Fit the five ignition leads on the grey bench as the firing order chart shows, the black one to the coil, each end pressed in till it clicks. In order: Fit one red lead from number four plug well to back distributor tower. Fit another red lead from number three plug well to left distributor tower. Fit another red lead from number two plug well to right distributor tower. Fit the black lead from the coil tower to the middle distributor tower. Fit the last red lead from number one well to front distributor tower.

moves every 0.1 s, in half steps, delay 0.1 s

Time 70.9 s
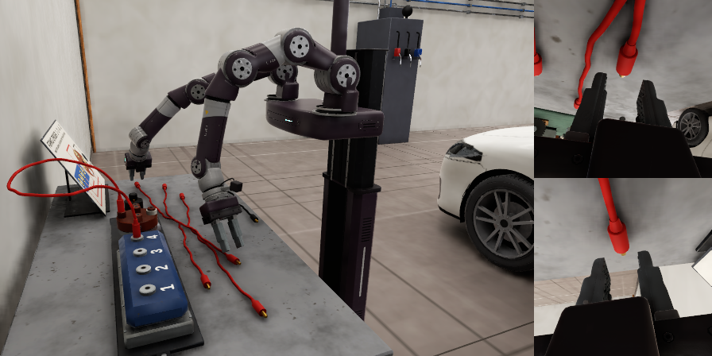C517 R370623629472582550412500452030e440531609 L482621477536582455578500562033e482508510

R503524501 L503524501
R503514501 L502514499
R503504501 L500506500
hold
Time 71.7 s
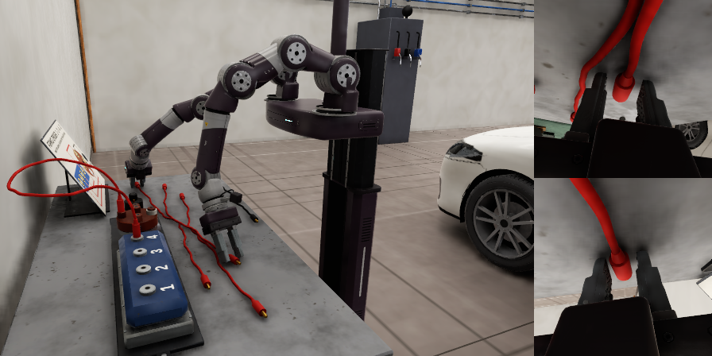C517 R370629629473582550412500452017e444544609 L482628477536582455578500563033e482514510

hold
hold
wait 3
R505496502
hold
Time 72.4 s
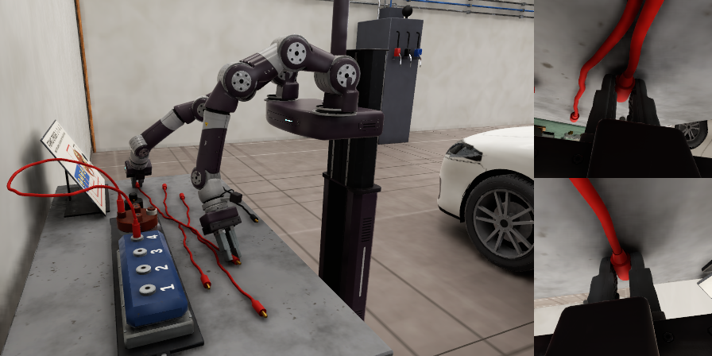C517 R370629629473582551412500452016e444545609 L482628477536582455578500563016e482514510

hold
hold
R506484499496500500500 L501486502501500506500
R509470495490502499500 L498470504501498513500
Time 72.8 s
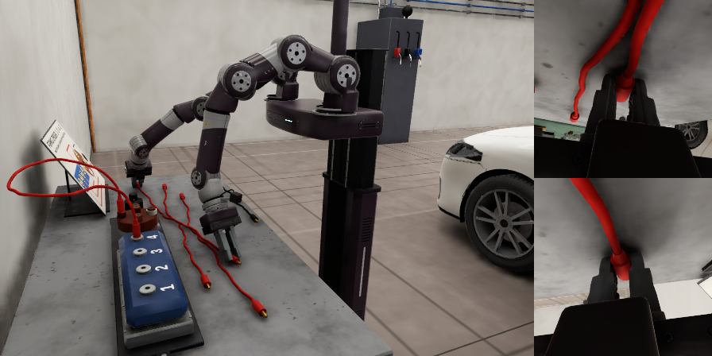C517 R370629629473582550412500452016e444544609 L482627477536582455578500563016e482514510

R515448489479508496500 L493450504501492522500
R520430486470512492500 L491432508502488529500
R527414482465516490500 L486416508505484536500
R534404479461518488500 L483408507508480542500
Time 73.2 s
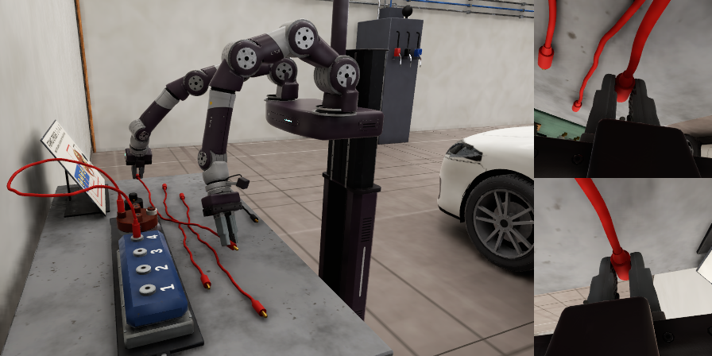C517 R372617626478590537409495459016e438522611 L479615478522588458572514567016e485500510

R541402475459520489500 L480410505509476541500
R546404476459524489500 L477414499511474540500
R553408477461524488500 L472418495513472539500
R560412475462524489500 L469420494513472539500
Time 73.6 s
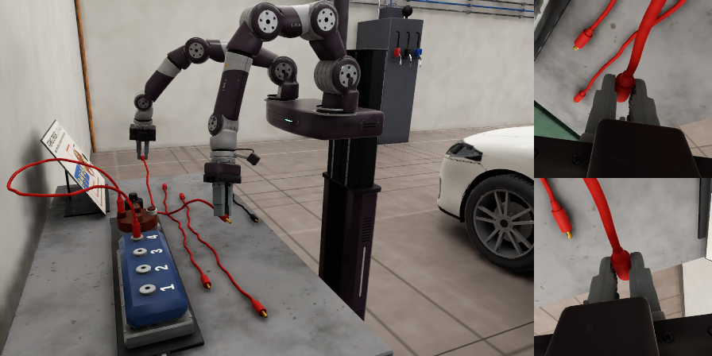C517 R381596621489599512403492476016e439494617 L473596479500594466551529581016e497479510

R566414474463526491500 L467424491513470539500
R569416472464526493500 L465428490513470539500
R567420469465528495500 L463432491512470537500
R563426462464528497500 L462438489512470537500
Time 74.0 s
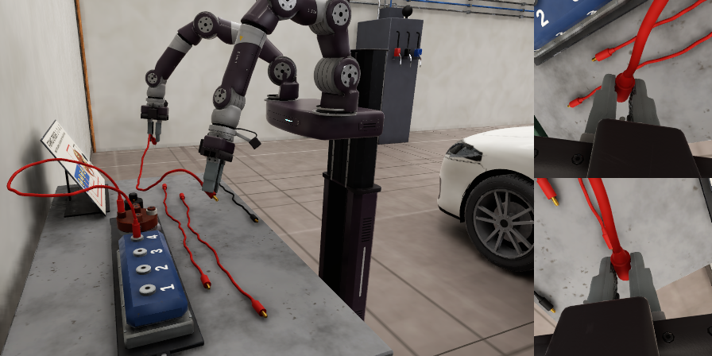C517 R395578616493599487400493498016e447472622 L465580477479594472522533592016e507466511

R558438449463526500500 L460448486512470537500
R552452434463526500500 L458458482513472536500
R540468413466524501500 L462470478513478532500
R530482391469520502500 L465482471512486530500
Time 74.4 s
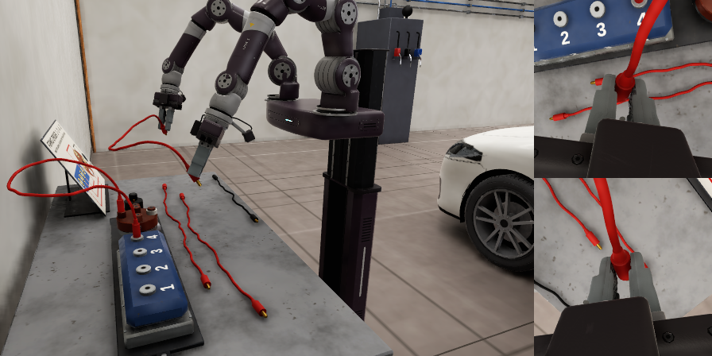C517 R407566603488593465402495521016e459459624 L456569474461588474492525596016e514462511

R521494375471516502500 L471492466512492525500
R515502365474510503500 L477498463512498521500
R513506361476506502500 L481500462510504517500
R512508362479504503500 L483502461509510516500
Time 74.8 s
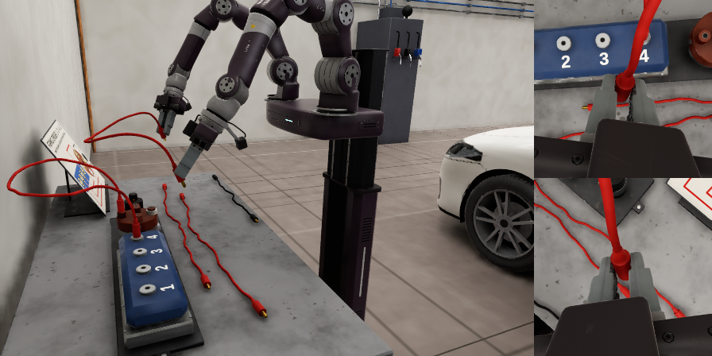C517 R412566576482585450405499532016e462459614 L449568467447582479484514598016e513464505

R510512363480502505500 L482504464509512516500
R510516363481500506500 L481508467507514517500
R508522364480500509500 L478518469505516518500
R507530365478500510500 L474528471506516519500
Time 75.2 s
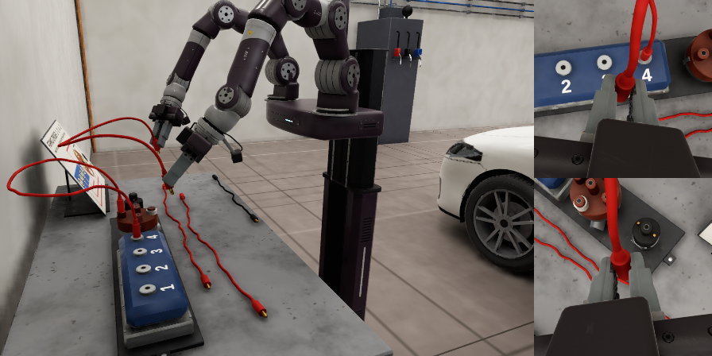C517 R414570546479577440406501534016e463466600 L445570459436576490492506600016e511468494

R504540369478500510500e497576433 L472540475505516520500e492536470
R502546374478502510500 L470550476505514520500
R502552377478502510500 L467562475505516520500
R501556380478502510500 L469568478502516520500
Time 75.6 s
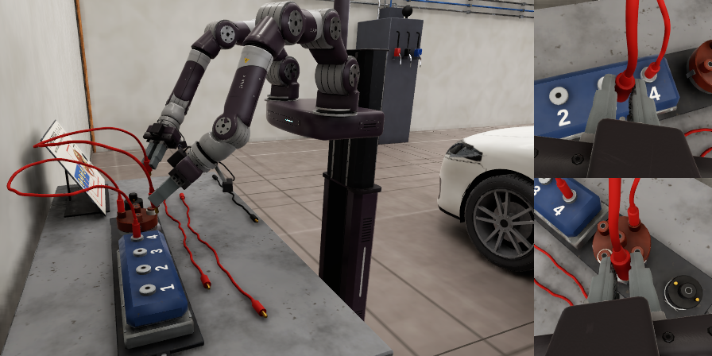C517 R415580518475566430406500534016e463482585 L438580452425566502503501600016e508482483

R501552396482502508500 L474564483501512518500
R502544414483502507500 L477556488500510516500
R502530439488502507500 L484540493500506512500
R502518462491502505500 L491524496499504507500
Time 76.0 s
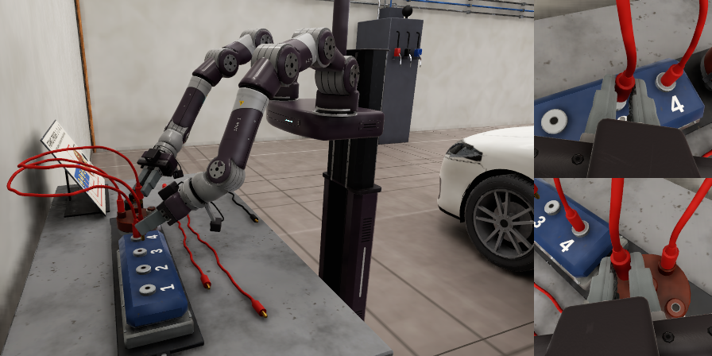C517 R416593496471557423406500535016e465504574 L432594448418556511513500599016e506504475

R502506483e502524492 L497510502e504534502
R501500497497500502500e495506491
R501496502e494500494 L502496503
Re498504497
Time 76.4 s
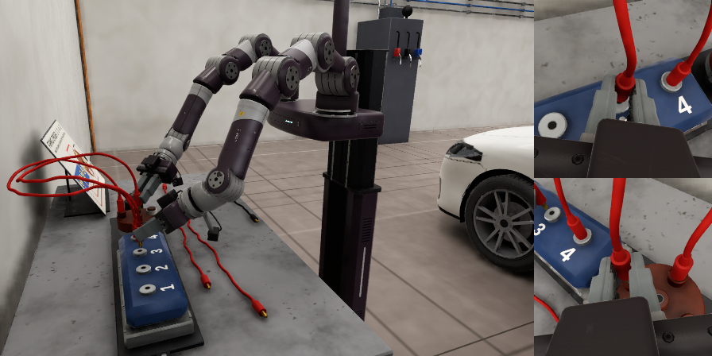C517 R416594493470554421407500536016e466510571 L431596448417555512514500599016e506510475

hold
hold
R499496503 L500496504
hold
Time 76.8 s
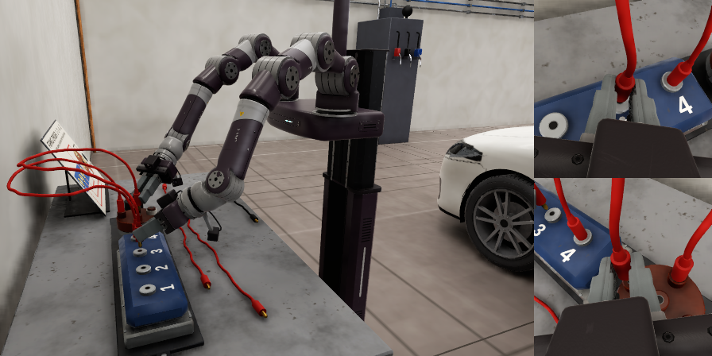C517 R416594492470554421407500536016e465510571 L431597447417555512514500599016e506510475

R499498503
hold
hold
hold
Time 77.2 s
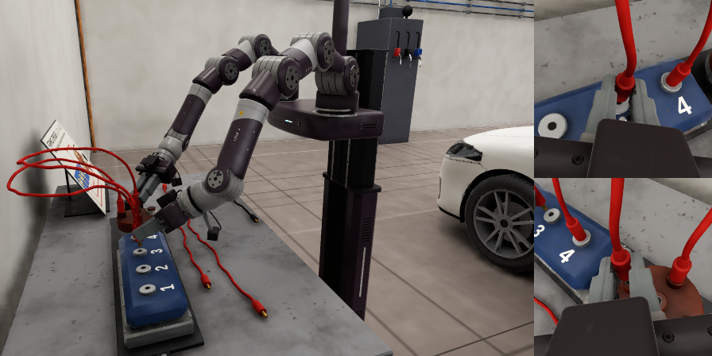C517 R415594492470554421407500536016e465510571 L431596448417555512514500599016e506510475

hold
hold
hold
hold
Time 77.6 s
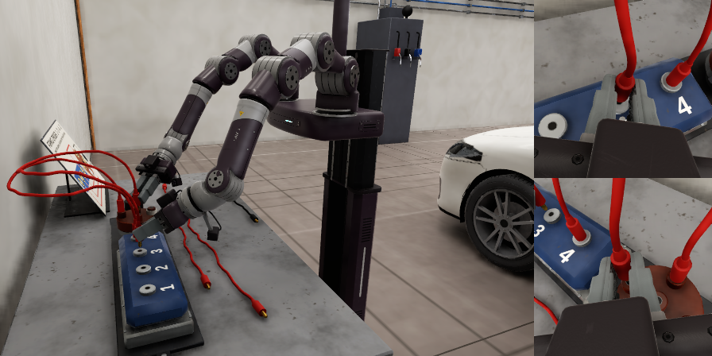C517 R415594492470554421407500536016e465510571 L431596448417555512514500599016e506510475

hold
R501500502497500502500 L500500504
R499504503492500502500 L498502505
R498506505491500500500 L498504505
R498506504494500501500 L500506504
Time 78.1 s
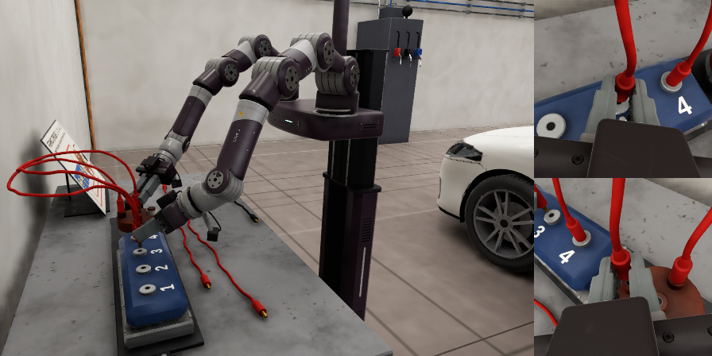C517 R415595492469552420407500536016e465512572 L430597448417555512514500599016e506511475

R499508503 L502506503
R502508503 L502506503
R502506503 L501508502
R502508503 L501508502
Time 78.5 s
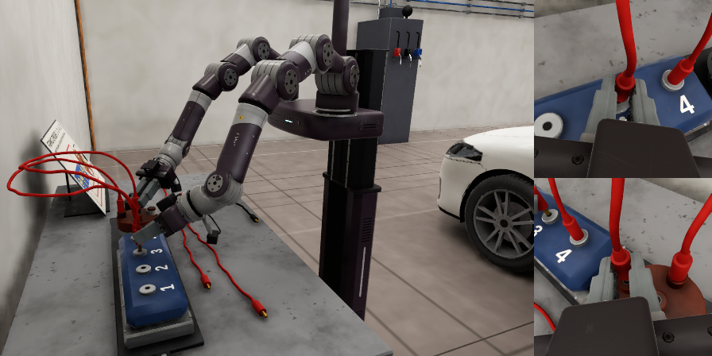C517 R415597492469549419407501536016e465515572 L430599448417555512514500599016e506513476

R502510503 L502508503
R501512502 L502510503
R501514502 L502514503
R501516502 L502516503
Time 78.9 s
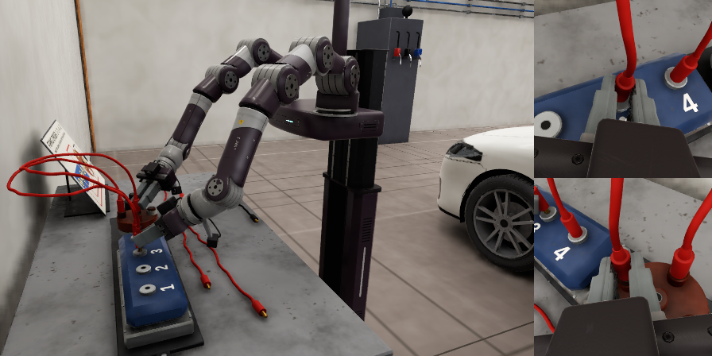C517 R415599493469549418407500536016e465517572 L430601448417554511514501599016e506515475

R501514502 L502514503
R501520502 L502516503
R501524502 L500520504
R501528502 L500524504
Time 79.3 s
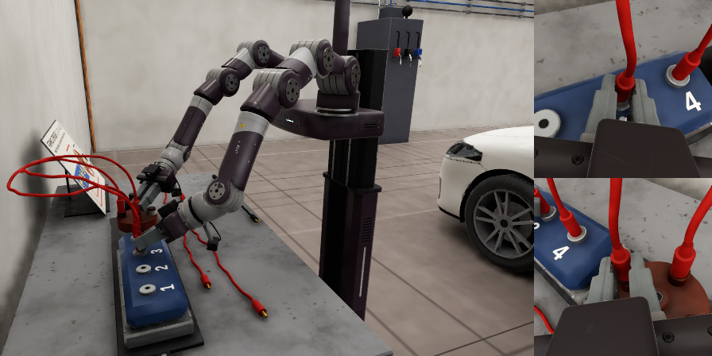C517 R415600493469547418407500536016e465519572 L430602448416553511514501599016e506518475

R501532502 L500528504
R496502498500500500500 L496500498500500500500
hold
hold
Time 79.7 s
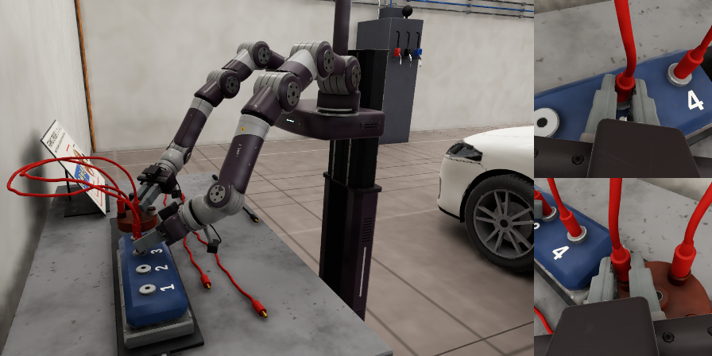C517 R415600493468546417407500536016e465520572 L430603448416553511514501599016e506519475

hold
hold
hold
hold
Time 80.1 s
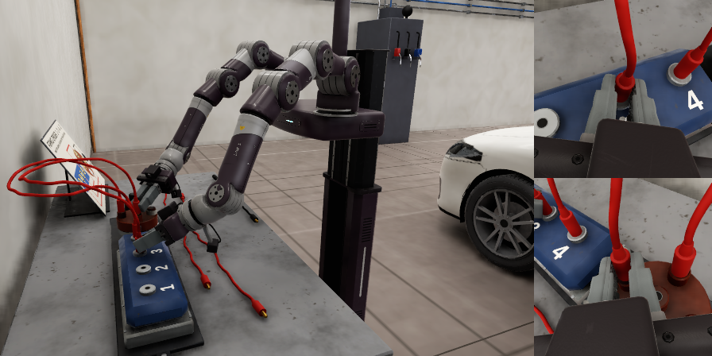C517 R415600493469546417406500535016e465520572 L430603448416554512514501599016e506518475

R496504498
R496510498
R496514498
R496520498
R496524498
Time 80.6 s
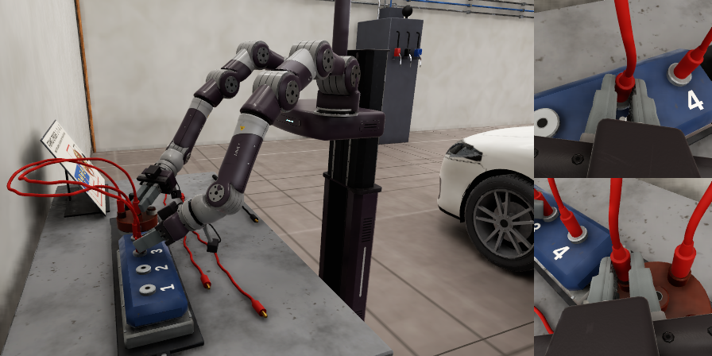C517 R415600493469545416406500535016e465521573 L430603448416554511514501599016e506519475

R496530498
R496534498
R497502499500500500500 L497502499500500500500
R497498499
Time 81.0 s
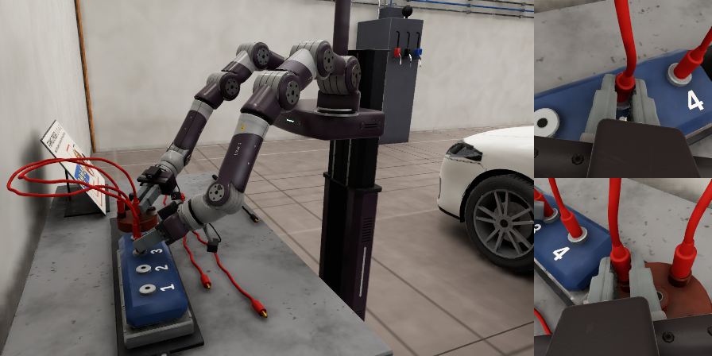C517 R415601492469543415406500535017e465523573 L430603448416554511514501599016e505519475

hold
hold
hold
hold
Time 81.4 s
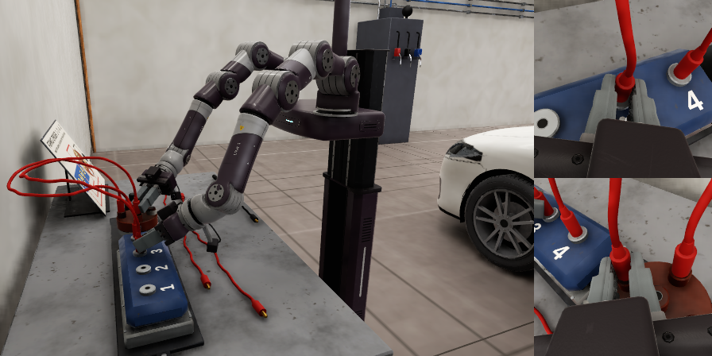C517 R415601493469544416406501535016e465522573 L430603448416554512514500599016e506518475

hold
hold
R497502499
R497506499
R497510499
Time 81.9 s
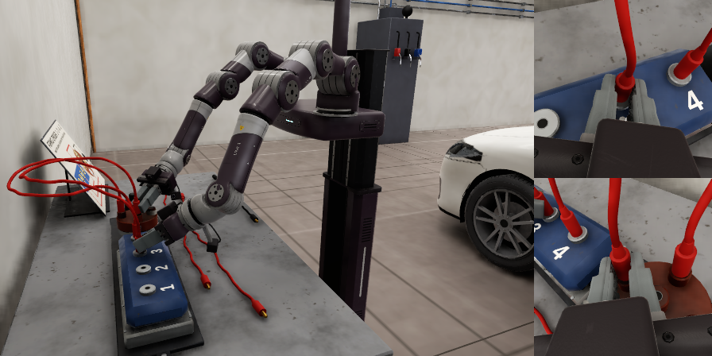C517 R415601493469543415406501535016e465522573 L430603448416554512514500599016e506518475

R497516499
R497520499
R497524499
R497530499
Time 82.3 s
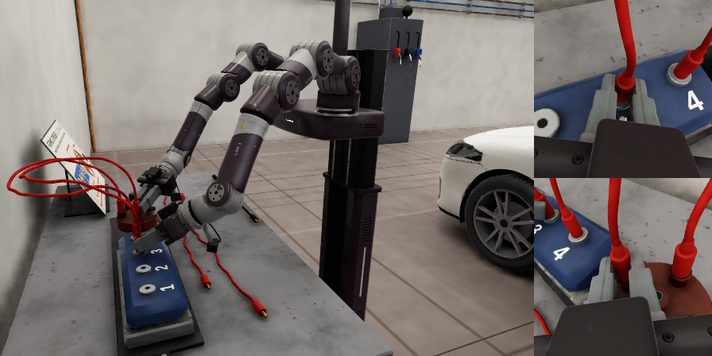C517 R415601493469541414406500534016e465524573 L430603448416553511514501599016e505519475

R497534499
R497502499502500499500
R497498499502500499500
L497502499
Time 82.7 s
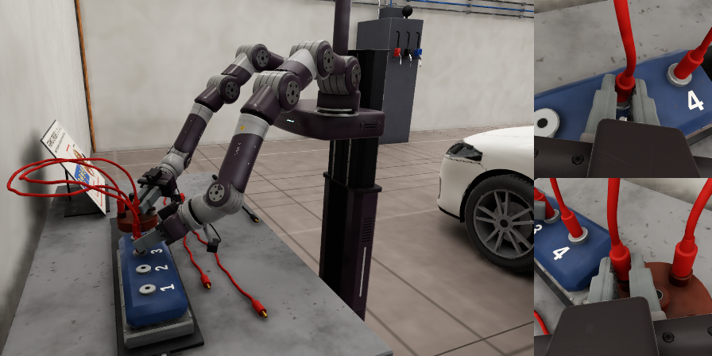C517 R415601493469540414406501534016e465525574 L430603448416553511514501599016e506519475

hold
hold
hold
hold
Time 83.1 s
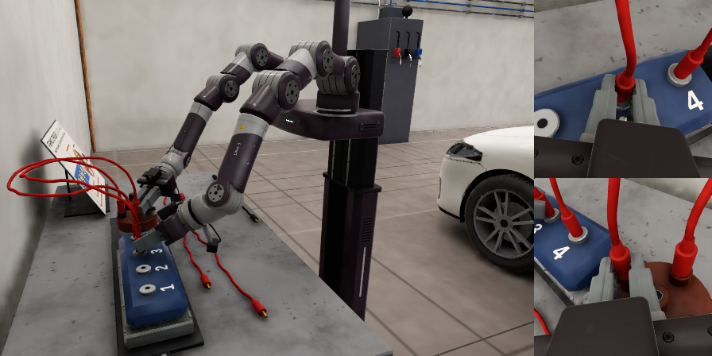C517 R415601492469541414406501534016e465524574 L430603448416554512514500599016e506518475

R496502498
R496506498
R496510498
R496516498
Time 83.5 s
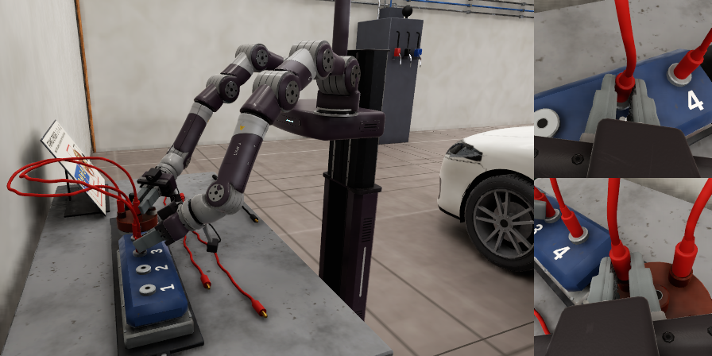C517 R415601493469540414406501534016e465525574 L430603448416554511514501599016e505518475

R496520498
R496526498
R496530498
R497502499502500499500
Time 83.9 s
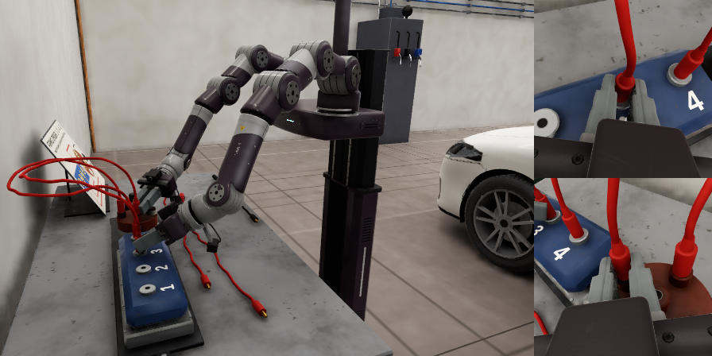C517 R415601492469538413406501533016e465526574 L430603448416553511514501599016e505519475

R497500499503502498500
hold
hold
hold
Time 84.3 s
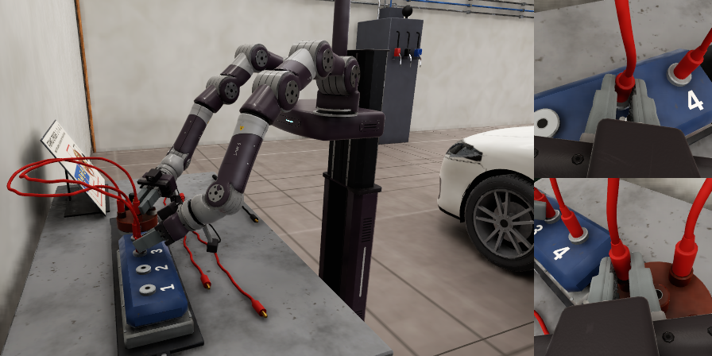C517 R415602492469539413406501534016e465525574 L430603448416554512514501599016e506518475

hold
R497500499503500501500
R497500499504500500510
R497498499503502501509
hold
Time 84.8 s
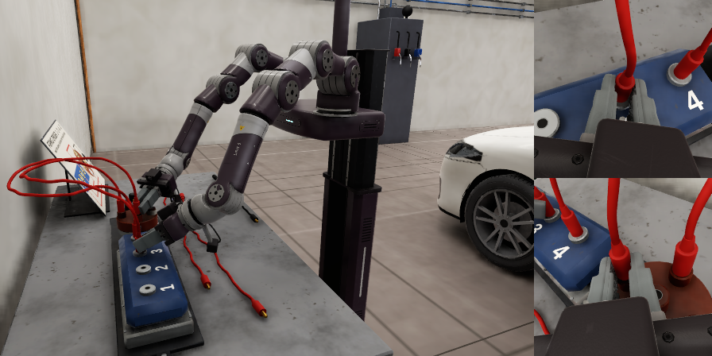C517 R415602492470541414406501534018e465525574 L430603448416554512514501599016e506518475

hold
R501498502500500500500
R501498502505500497500
R502496503513500495500
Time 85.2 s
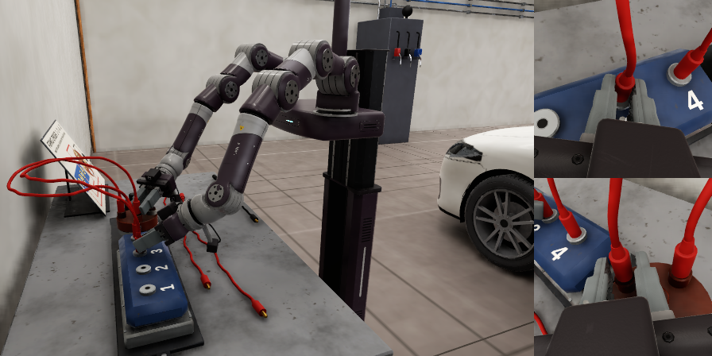C517 R415601492469541414406500534025e465524573 L430603448416554512514500599016e506518475

R503494505519502494500
R500492504521502493500
R500494504519502494500
R500494504516502496500
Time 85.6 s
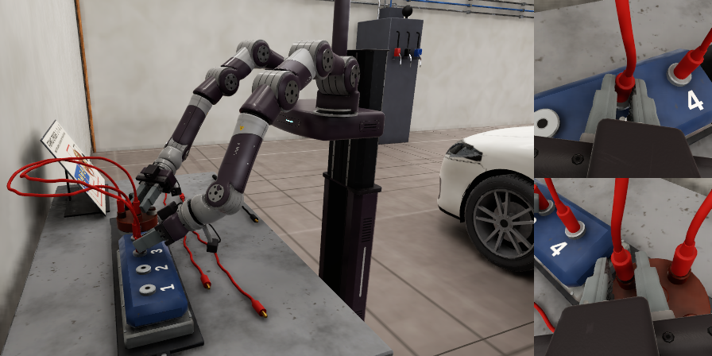C517 R415601493470553421406500535025e465517572 L430603448416554512514500599016e506518475

hold
hold
hold
R501498502502500499475
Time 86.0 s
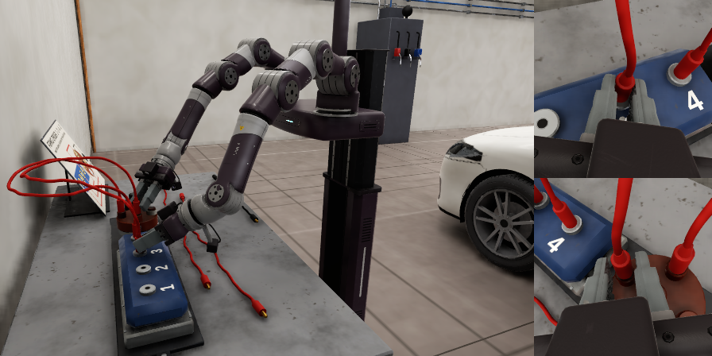C517 R415600493471559425407499536025e465514570 L430603448416554512514500599016e506518475

hold
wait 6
R499500503
hold
hold
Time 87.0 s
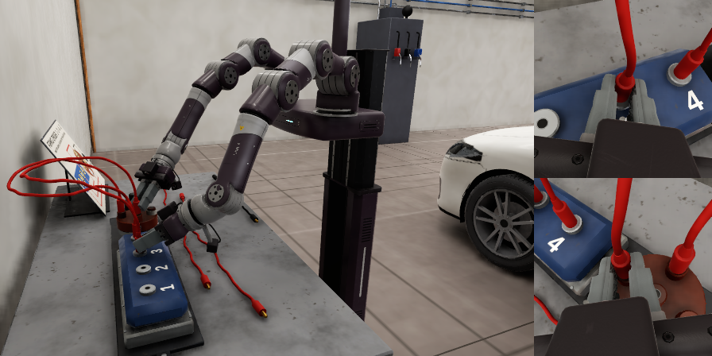C517 R415600493471560425407500536016e464514570 L430603448416554512514500599016e506518475

R499504503
R499508503
R500514504503500501500
R500518504504500500500
R501524506
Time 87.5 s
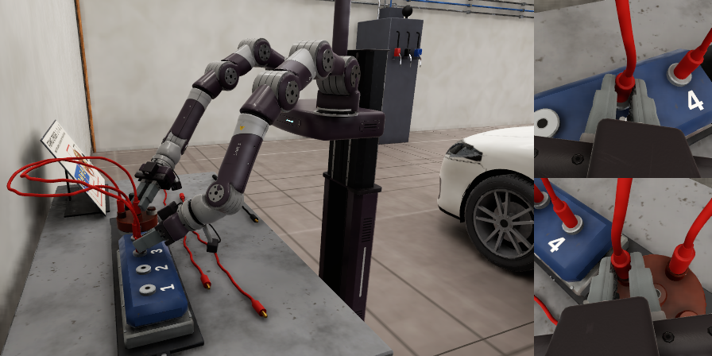C517 R415600493471559425407499536016e464514570 L430603448416553511514501599016e506518475

R501528506505500497500
R498500501500500500500 L498500501500500500500
R499500503504502500500
hold
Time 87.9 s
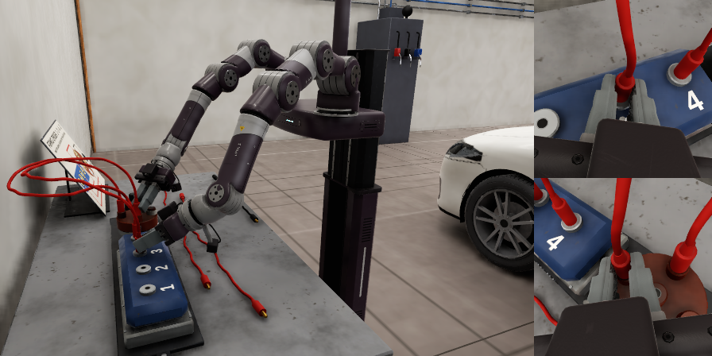C517 R415601493471559424406500535016e464515571 L430603448416553512514500599016e506518475

hold
R499500503500500500500
hold
hold
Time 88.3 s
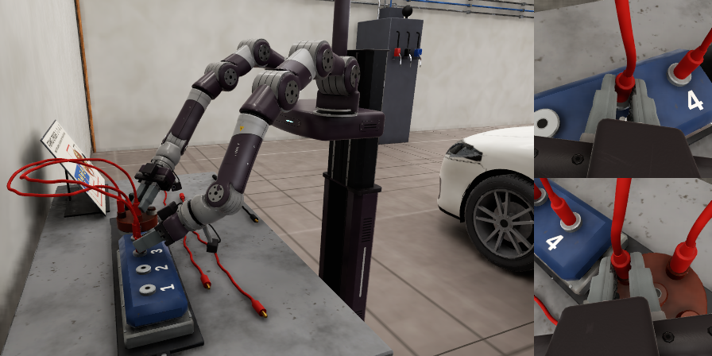C517 R415601493471560425407500536016e464515570 L430603448416554512514500599016e506518475

hold
L501498502
hold
L501498502500500500500
hold
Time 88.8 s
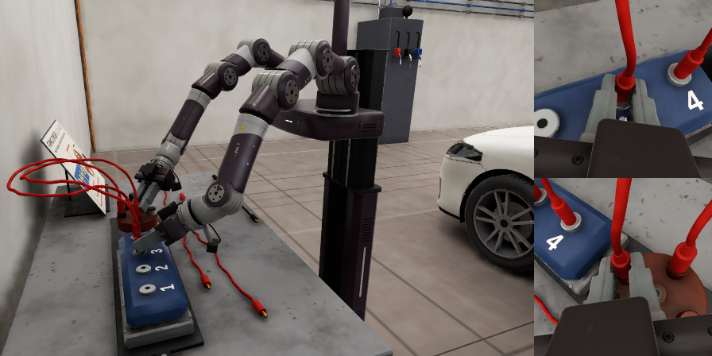C517 R415601493472560425406500535016e464514570 L430603448416553512514500599016e506518475

R500500504501500502510 L499498503500500500510
R500500504503500501509 L499498503498500501508
R501496506 L502498503
R508486514502500499500 L513490502499498498500
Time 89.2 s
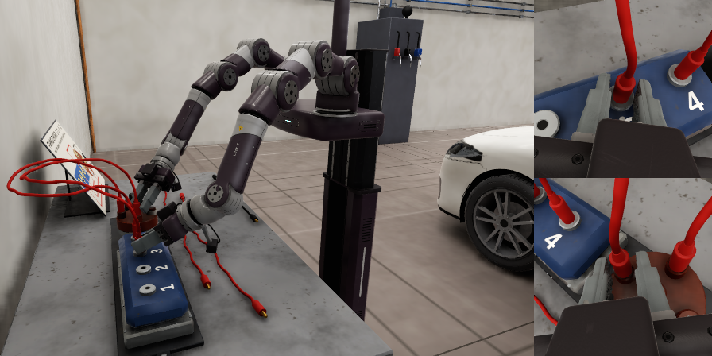C517 R415602493472561426406499535026e464514570 L430604448416553512514500599024e506518475

R512476525503496498500 L529480498498498497500
R518472547508490498500 L549466493498496492500
R521472569513486495500 L565458489498492488500
R519482590518480492500 L578454483493488483500
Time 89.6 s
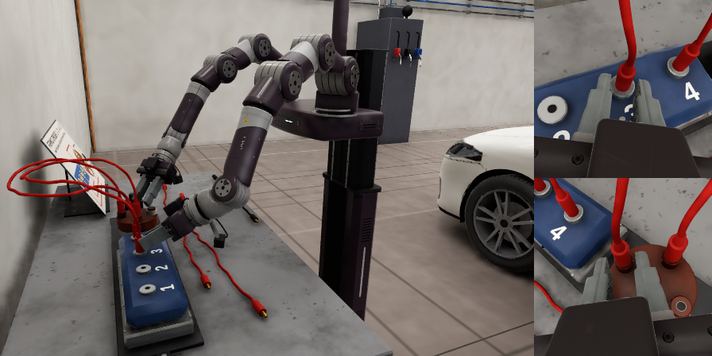C517 R417598499475564427405499532025e464506573 L436600447418556510512501599024e508511474

R514496607525472491500 L582454479488486479503
R507506611526468490500 L578460476483484475500
R503516611531468489504 L573470475478486473500
R501520612535468492500 L569478475475490475500
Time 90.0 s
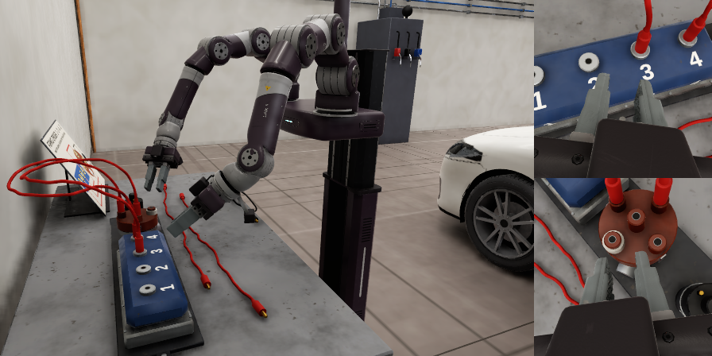C517 R419596520492576435401501514025e457494581 L453590442427568495502509600027e516492476

R502518614537470493500 L569486475472496475504
R505516614538474494500 L569494475473502472500
R508514615542476497500 L565502477472508470500
R511510613543480499500 L563510478472512467500
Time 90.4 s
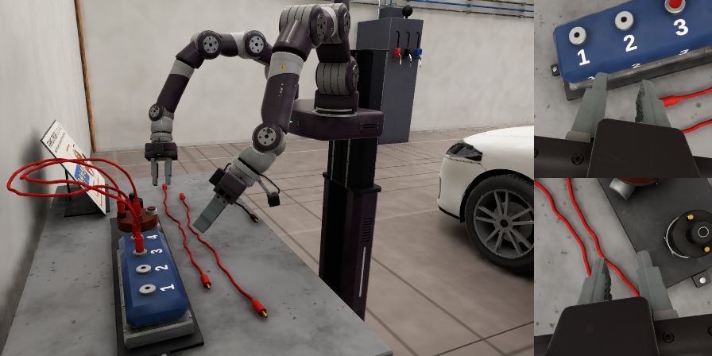C517 R419600544508590457400505492029e450490588 L468587436441578478502528596031e521483480

R512510610541482500503 L560518480475514464500
R512508603540482502500 L555524480477516463500
R514506598541484504500 L550528483478516462500
R513506587540486505500 L546528483480516461500
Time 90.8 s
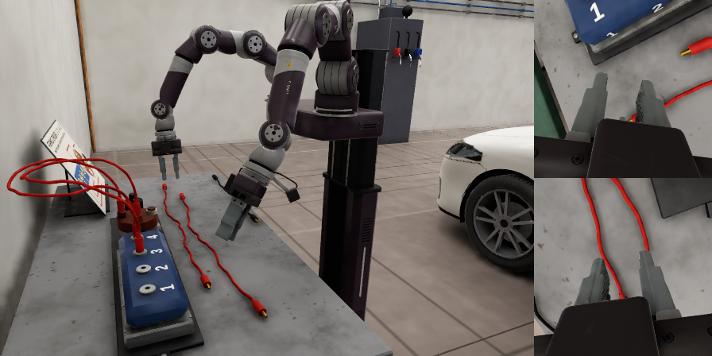C517 R421602567512598486403509479032e449486591 L481591431459585468522543588031e523483482

R511508576540488505500 L540528486482518460500
R508508567539490508500 L535530489484520459500
R506510556535492510500 L532530491485520460500
R503512546534492511500 L526528492486520460500
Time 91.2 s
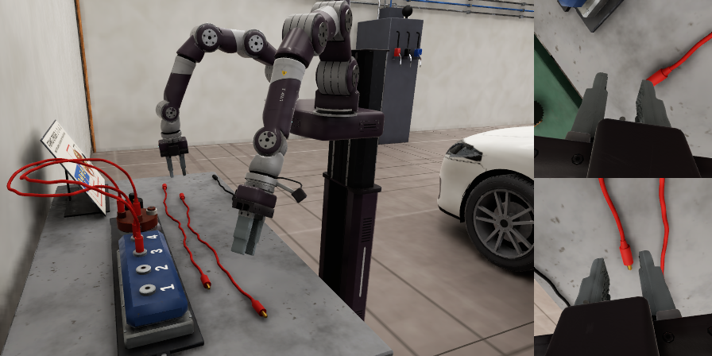C517 R423604584508599515404511473032e450485590 L490598428480590462547543577031e522488483

R502516540530494513500 L522528494488520459500
R501520534528496514500 L519528494491522459500
R498522529527496515500 L518528495493522460500
R498522524523496517500 L517528497493520460500
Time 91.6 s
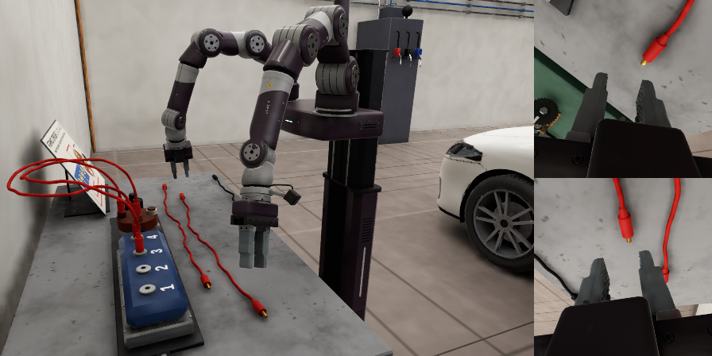C517 R424607592498593537405510471032e451490586 L495605426500590456570531564031e516494482

R500524521522498518500 L513528499493520460500
R499522514519498517500 L512524500494518462500
R497518511515498514500 L507520501496514468500
R498514508510498510500 L504512500497510479500
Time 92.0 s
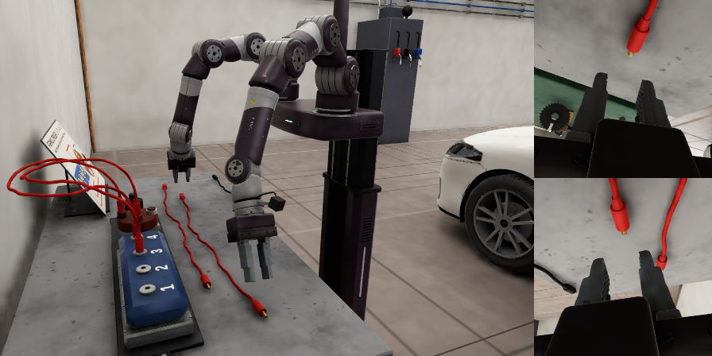C517 R423613597487585551405503470032e453498581 L499612425519586452585509551031e509502480

R501508506507498505500 L503506501498506488500
R502502503 L502500503497502495500
R501500502501500502500 L502498503
hold
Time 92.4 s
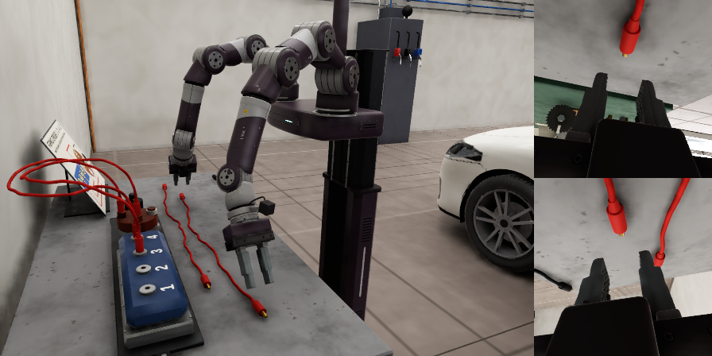C517 R423615597482581556405500469032e454502579 L499614425527582450588500547031e506506481

hold
R502510503 L499510503
R502524503497500499500 L500524504
R499536503 L498536505
